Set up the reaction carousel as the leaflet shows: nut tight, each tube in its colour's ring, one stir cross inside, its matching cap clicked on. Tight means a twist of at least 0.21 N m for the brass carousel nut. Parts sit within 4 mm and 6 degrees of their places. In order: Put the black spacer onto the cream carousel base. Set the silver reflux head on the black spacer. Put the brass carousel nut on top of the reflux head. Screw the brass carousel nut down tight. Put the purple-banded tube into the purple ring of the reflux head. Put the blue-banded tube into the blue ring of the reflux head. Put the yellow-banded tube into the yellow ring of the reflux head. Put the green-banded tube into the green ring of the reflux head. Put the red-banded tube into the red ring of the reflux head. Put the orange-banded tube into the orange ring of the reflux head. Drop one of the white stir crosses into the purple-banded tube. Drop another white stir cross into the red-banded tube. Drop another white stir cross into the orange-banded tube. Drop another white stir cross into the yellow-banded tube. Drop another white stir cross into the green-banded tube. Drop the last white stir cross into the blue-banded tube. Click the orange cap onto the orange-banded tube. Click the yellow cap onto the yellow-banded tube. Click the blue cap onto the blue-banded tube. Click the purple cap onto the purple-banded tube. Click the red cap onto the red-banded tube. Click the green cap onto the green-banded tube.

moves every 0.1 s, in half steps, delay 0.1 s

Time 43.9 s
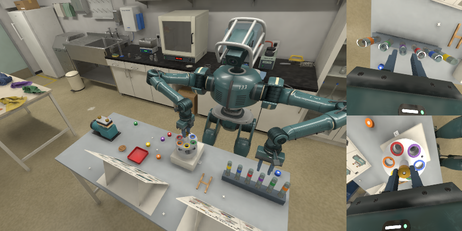C539 R504682426500600501574500568029e459614486 L593693367491598485413500550036e671622387

R500498502498602500500
R500498502500604500500e506484500
R500498502500604500500
R500498502500604500500
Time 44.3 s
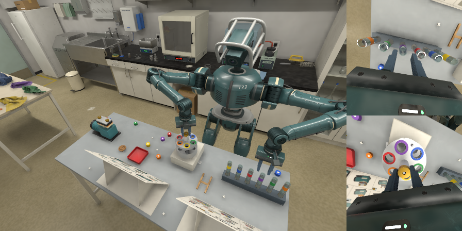C539 R504682426500600500599500486029e460611486 L593693367491598485413500550036e671622387

R500498502500602500500
R502498502500602500500e506482500
R502498502500604500500 L500500500
R502498502500604500500
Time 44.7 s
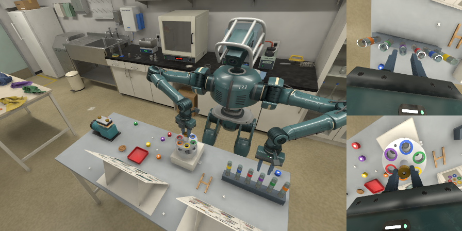C539 R503682426500600500568500427029e461609486 L593693367491598485413500550036e671622387

R502498502500604500500e508482500
R502498502500602500500
R502498502498602500500
R502498502498604500500
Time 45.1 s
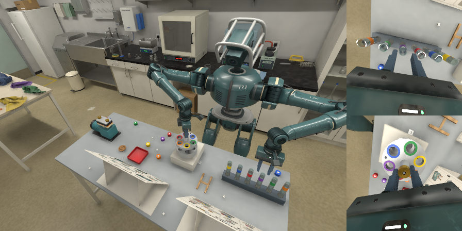C539 R503682426500600500487500401029e463605486 L593694367491598485413500550036e671622387

R502498500500580500500e508482500
R502498500500538500500
hold
hold
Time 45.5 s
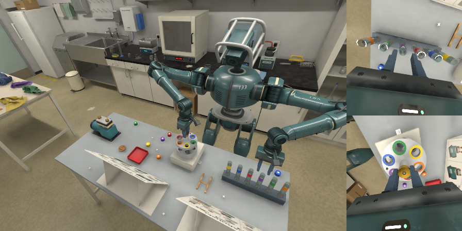C539 R503683426500600500444500417029e464603486 L593693367491598485413500550036e671622387

R502498500500500500512
hold
hold
hold
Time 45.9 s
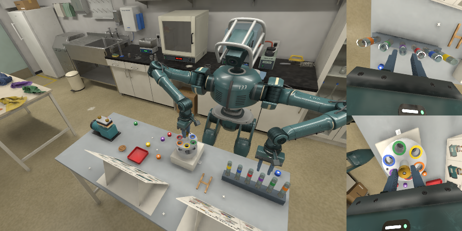C539 R504682426500600500443500418037e464603486 L593693367491598485413500550036e671622387

R498500500500492500500
R498500500500456500500
R500500500500418500500
R500500500500400500500
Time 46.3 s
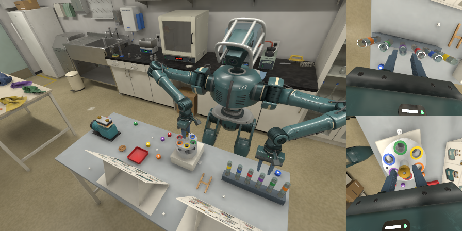C539 R504682426500600500456500410041e464604486 L593693367491598485413500550036e671622387

R500500500500396500500e492514502
R500500500500396500500
R500500500502398500500
R500500500502398500500
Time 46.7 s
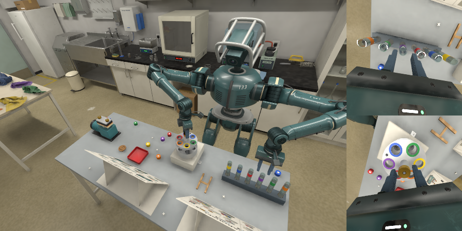C539 R504682426500600500531500405041e462608486 L593693367491598485413500550036e671622387

R500500500500396500500e496510502
R500500502500396500500
R500500500500396500500
R500500500500396500500
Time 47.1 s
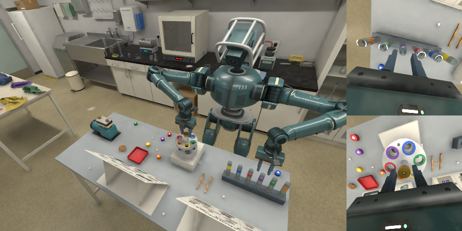C539 R504682427500600500589500454041e461611486 L593693367491598485413500550036e671622387

R500500500500398500500e496510500
R500500500500398500500
R500500500500396500500
R500500500500396500500e498508500
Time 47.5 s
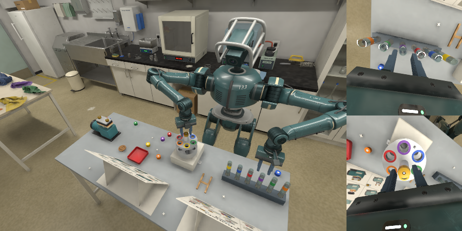C539 R504682427500600500595500530041e460614486 L593693367491598485413500550036e671622387

R500500500500396502500
R500498500500398502500
R500500500502398500500
R500500500502396500500e498508498
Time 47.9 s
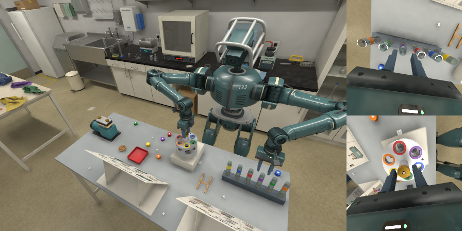C539 R504682427500600500546501589041e459616486 L593693367491598485413500550036e671622387

R500500500502396500500
R500500500500396500500
R500500498500398500500
R500500500502398500500e500504498
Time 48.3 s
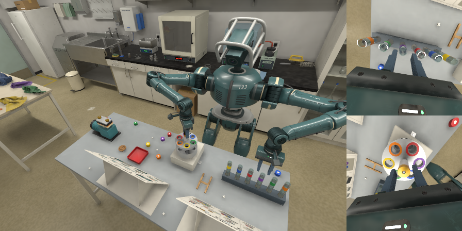C539 R504682427500600500460500592041e458619486 L593693367491598485413500550036e671622386

R500500500502396500500
R500500500500396500500
R500500500500396500500
R500500500500396500500e502504496
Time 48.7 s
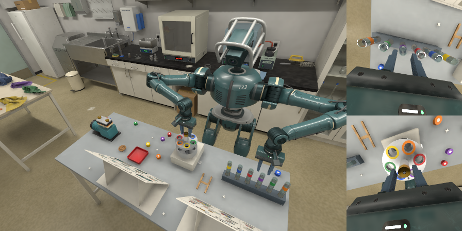C539 R504682426500600500411500546041e458620486 L593693367491598485413500550036e671622387

R500500500502404502500
R500500500500440502500
R500500500500480500500
hold
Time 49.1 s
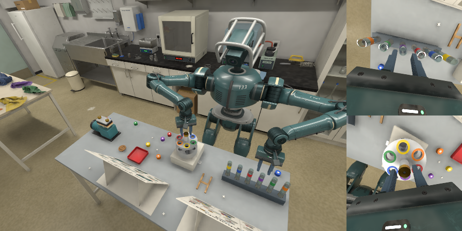C539 R504682427500600500402500482041e458621486 L593693367491598485413500550036e671622387

hold
R500500500500500500460
hold
hold
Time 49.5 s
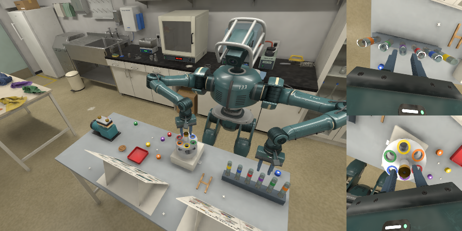C539 R504682426500600500402500482039e458621486 L593693367491598485413500550036e671622387

hold
R502500500500508500500
R500500500500544500500
R500500500500582500500
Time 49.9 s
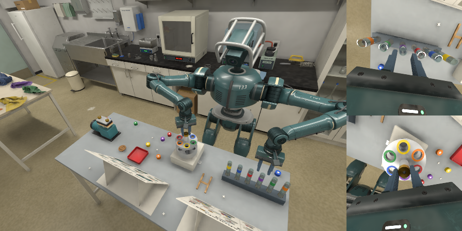C539 R504682426500600500401500484029e458621486 L593693367491598485413500550036e671622387

R500500500498600500500e502488502
R500500500498602500500
R500500500500604500500
R500500500500604500500e502490500
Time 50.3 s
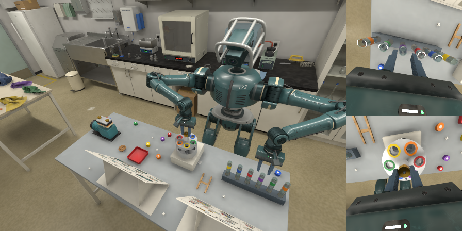C539 R504682426500600500414500550029e458620486 L593693367491598485413500550036e671622387

R500500500498604500500
R500500500498604500500
R500500500498604500500e502488502
R500500500498604498500
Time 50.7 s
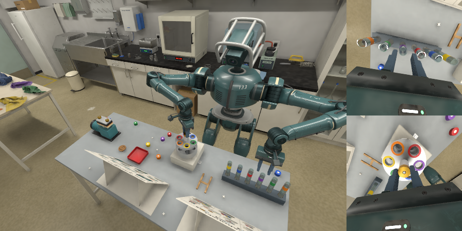C539 R504682426499600500475499597029e458618486 L593693367491598485413500550036e671622387

R500500500498604500500
R500500500498604500500e504486502
R500500502498602500500
R500500502498602500500
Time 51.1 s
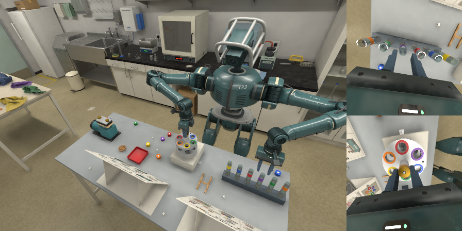C539 R504682426500600501551500586029e459616486 L593694367491598485413500550036e671622387

R500500502498604500500
R500500502498604500500e504486502
R500500502500604500500
R500500502500604500500
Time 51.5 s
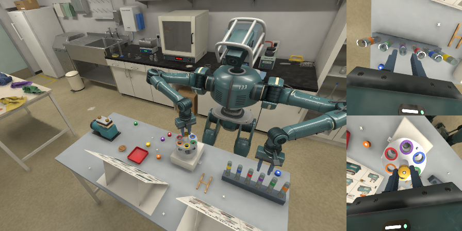C539 R504682426500600500599500516029e460613486 L593693367491598485413500550036e671622387

R500500502500602500500e506484500
R500500502500602500500
R502500502500604500500
R502500502500604500500
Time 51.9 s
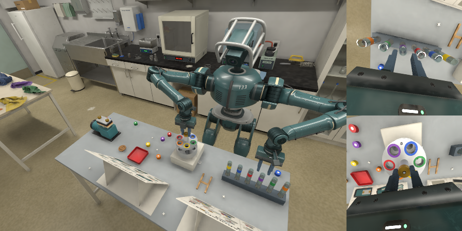C539 R504682426500600500586500450028e461610487 L593694367491598485413500550036e671622387

R502500502500604500500e508482498
R502500502500604500500
R502500502500604500500
R502500502500602498500e508482500
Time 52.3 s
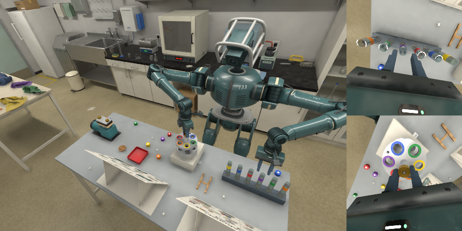C539 R503682426500600500525500403028e462607486 L593693367491598485413500550036e671622387

R502500502498602498500
R502500502498596500500
R502500500500560500500
R502500500500522500500
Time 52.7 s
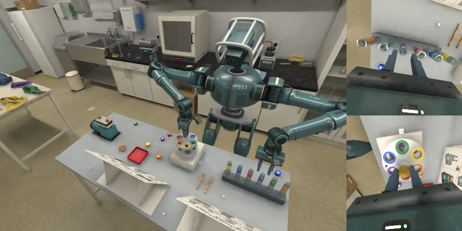C539 R504682426500600500451500413028e464604486 L593693367491598485413500550036e671622387

hold
hold
R500500502500498500512
hold
